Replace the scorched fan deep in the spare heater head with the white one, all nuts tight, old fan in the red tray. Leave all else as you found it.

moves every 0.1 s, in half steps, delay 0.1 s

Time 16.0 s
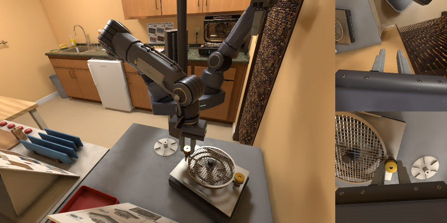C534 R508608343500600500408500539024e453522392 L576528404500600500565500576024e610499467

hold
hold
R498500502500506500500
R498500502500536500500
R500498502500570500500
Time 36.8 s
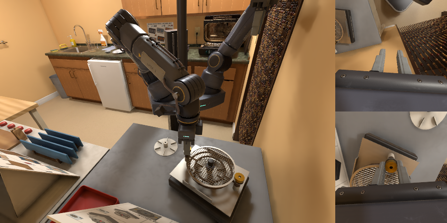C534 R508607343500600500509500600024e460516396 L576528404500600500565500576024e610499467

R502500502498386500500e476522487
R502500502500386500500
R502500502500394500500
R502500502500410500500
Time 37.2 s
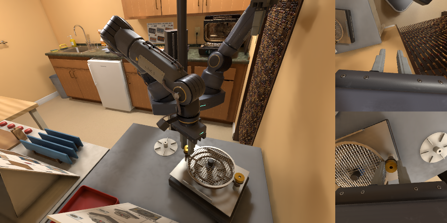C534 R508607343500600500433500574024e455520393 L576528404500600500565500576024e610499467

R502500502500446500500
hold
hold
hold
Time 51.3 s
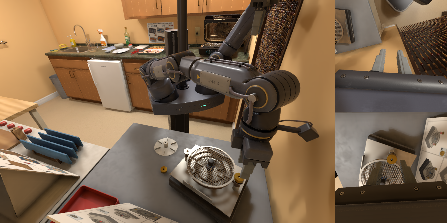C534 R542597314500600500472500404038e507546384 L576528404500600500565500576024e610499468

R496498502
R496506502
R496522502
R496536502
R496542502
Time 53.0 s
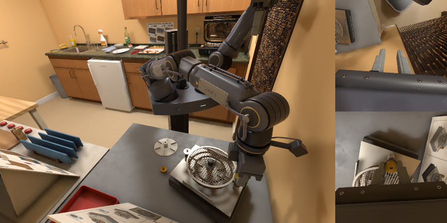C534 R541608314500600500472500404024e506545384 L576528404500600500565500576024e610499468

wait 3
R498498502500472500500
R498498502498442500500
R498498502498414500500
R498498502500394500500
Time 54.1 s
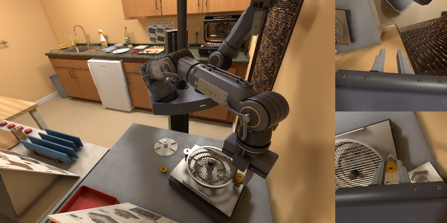C534 R541608314500600500573500431024e505545384 L576528404500600500565500576024e610499468

R498498500498386500500
R498498500498384500500
R500498500498386500500
R500498500500386500500
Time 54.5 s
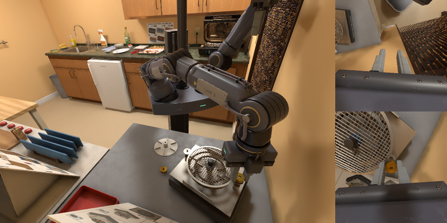C534 R541608315500600500600500507024e504545383 L576528404500600500565500576024e610499467

R500498500500384500500
R500498500498384500500
R500498500498384498500
R502498500500386498500
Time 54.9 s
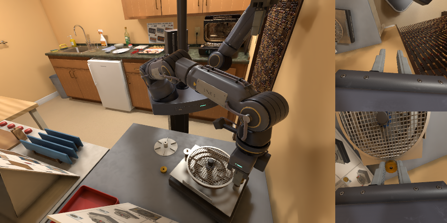C534 R541608314500600500561500579024e503546383 L576528404500600500565500576024e610499467

R502498500500386500500
R502498502500382498500
R502498502500384498500
R502498502500386498500
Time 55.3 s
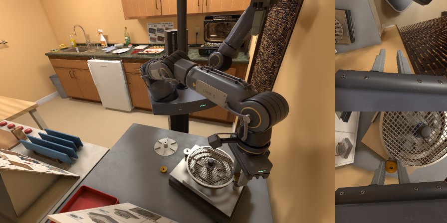C534 R541608314500600500483500598024e502546382 L576528404500600500565500576024e610499467

R502498502500386498500
R502498502500388498500
R502498504500402498500
R502498504500424498500
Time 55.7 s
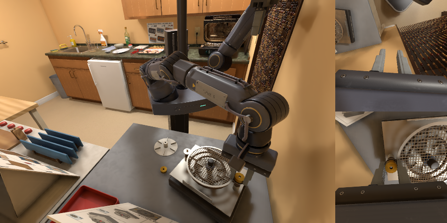C534 R541608314500600500417500556024e501547382 L576528404500600500565500576024e610499467

R500498504500454500500
hold
hold
hold
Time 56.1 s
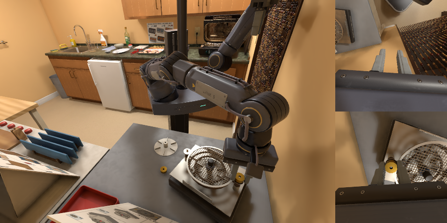C534 R541608314500600500405500531024e501547382 L576528404500600500565500576024e610499468

R500498504500500498510
hold
hold
R500498504500500500500
hold
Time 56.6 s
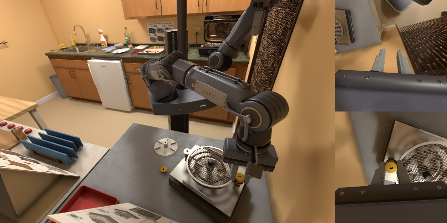C534 R541608314500600500405500531024e501546382 L576528404500600500565500576024e610499468

hold
R498500502500520500500
R496500502500554500500
R498498502500584500500
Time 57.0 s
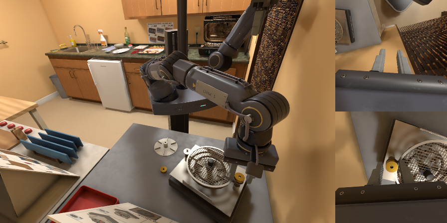C534 R542608314500600500407500536034e501547382 L576528404500600500565500576024e610499468

R498498502500604498500
R498498502500612498500
R496498502500614500500
R498498502500618500500
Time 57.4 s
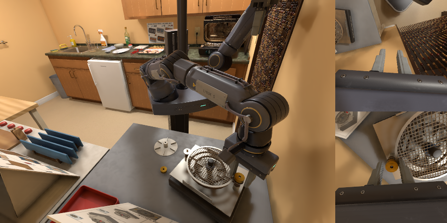C534 R541608314500600500451500587034e501546382 L576528404500600500565500576024e610499468

R498500504500614500500
R496498502500616500500
R498498502500614500500
R498498502500614500500
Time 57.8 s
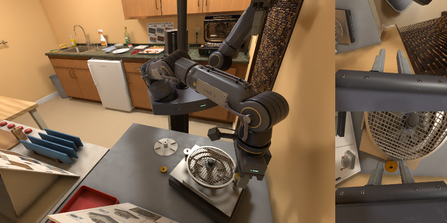C534 R541608314500600500533500595034e503546383 L576528404500600500565500576024e610499468

R498498504500614500500
R498498504500614498500
R498498502500614498500
R496498502500614500500
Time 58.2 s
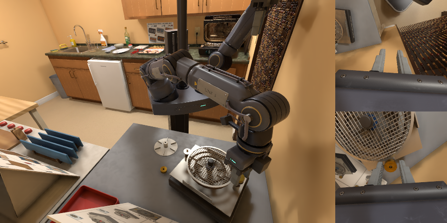C534 R542608314500600500592500540034e504545383 L576528404500600500565500576024e610499468

R496500502500614500500
R498500502500616500500
R498498502500614498500
R498498502500614498500
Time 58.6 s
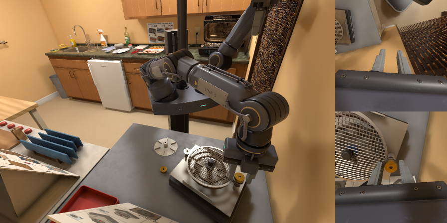C534 R541608314500600500591500459034e505545384 L576528404500600500565500576024e610499468

R498498504500616500500
R498498504500616500500
R498498502500616500500
R498498502500614498500
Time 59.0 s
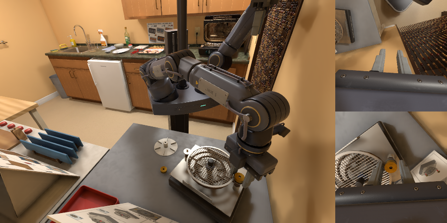C534 R541608314500600500530500405034e506545384 L576528404500600500565500576024e610499468

R498500502500614500500
R498498502500610500500
R498498502500598500500
R498498502500572500500
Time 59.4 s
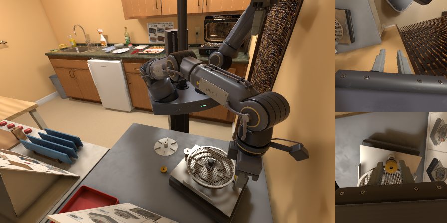C534 R541608314500600500451500413034e507545385 L576528404500600500565500576024e610499468

R498500504500534500500
hold
R498498502498500500500
R498498502498500500466
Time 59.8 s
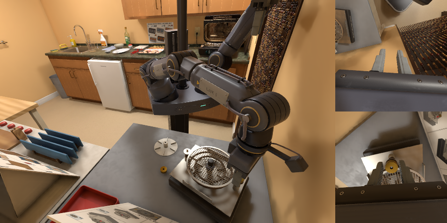C534 R541608314500600500425500433034e507545385 L576528404500600500565500576024e610499468

hold
hold
hold
hold
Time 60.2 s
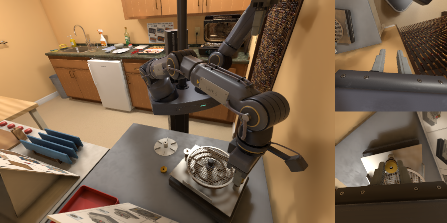C534 R541608314500600499425499434026e507545385 L576528404500600500565500576024e610499468

hold
R498498502500480500500
R498498502500446500500
R498498502500416500500
R498498502500398500500
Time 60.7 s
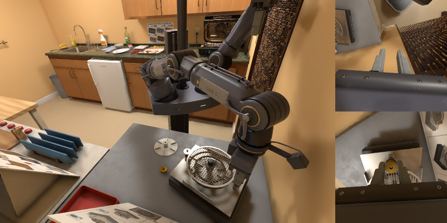C534 R541608314500600499438499421026e507545385 L576528404500600500565500576024e610499468

R498498502500388500500
R498498502500384500500
R498498502500384500500
R498498502500386500500
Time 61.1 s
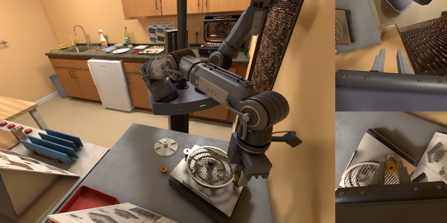C534 R541608314500600499512499401026e506544385 L576528404500600500565500576024e610499468

R498498500500384500500
R498498500500384500500
R498498500500384500500
R498498500498386500500
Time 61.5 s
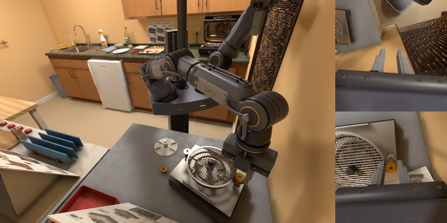C534 R541608314500600500582500442026e505545384 L576528404500600500565500576024e610499467

R498498500498386500500
R500498500498386500500
R500498500498384500500
R500498500498384500500
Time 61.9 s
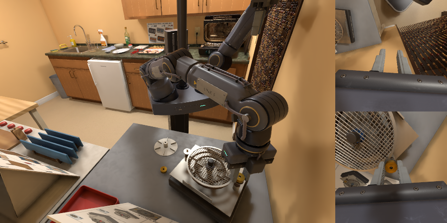C534 R541608314500600500598500521026e504545383 L576528404500600500565500576024e610499467

R500498500498386500500
R500498500498386500500
R500498500498386500500
R502498500498384500500
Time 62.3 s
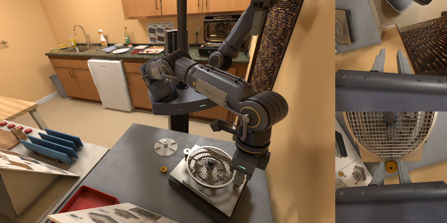C534 R541608314500600500551500586026e503545383 L576528404500600500565500576024e610499467

R502498502498384500500
R502498502498384500500
R502498502500384500500
R500498502500384498500
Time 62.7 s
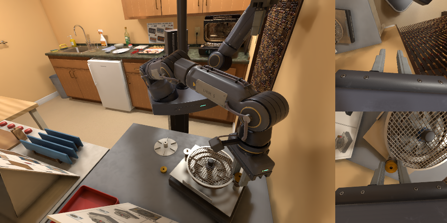C534 R541608314500600500470500596026e502546382 L576528404500600500565500576024e610499468

R500498502500390498500
R500498502500402500500
R500498504500426500500
R500498504500464498500
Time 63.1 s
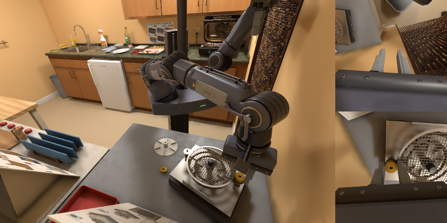C534 R541608314500600500411500546026e501547382 L576528404500600500565500576024e610499468

hold
hold
R500498504500500500510
R500498504500500500508
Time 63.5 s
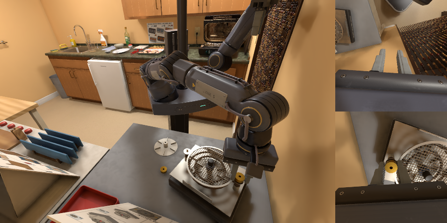C534 R541608314500600500405500531026e501547382 L576528404500600500565500576024e610499468

hold
hold
R498498502500506498500
R496500502500536498500
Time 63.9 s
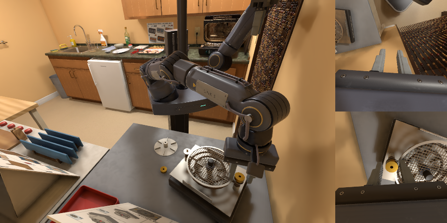C534 R542608314500600500405500531036e501547382 L576528404500600500565500576024e610499468

R496500502500572500500
R498498502500598500500
R498498502500608500500
R498498502500614500500
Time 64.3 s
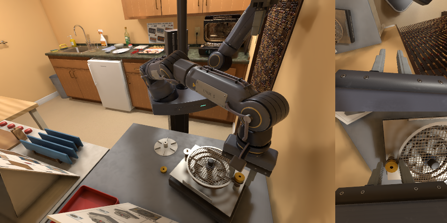C534 R542608314500600500428500569034e502546382 L576528404500600500565500576024e610499468

R496498502500614500500
R498498504500614500500
R498498504500616500500
R498498502500616500500
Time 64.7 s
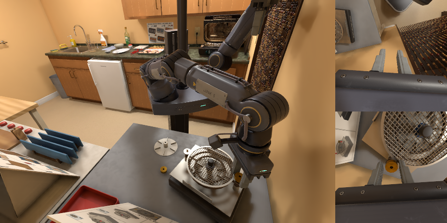C534 R541608314500600500501500600034e502546383 L576528404500600500565500576024e610499468

R498498502500616500500e500508500
R498498502500618500500
R496500502500616498500
R498500504500614498500
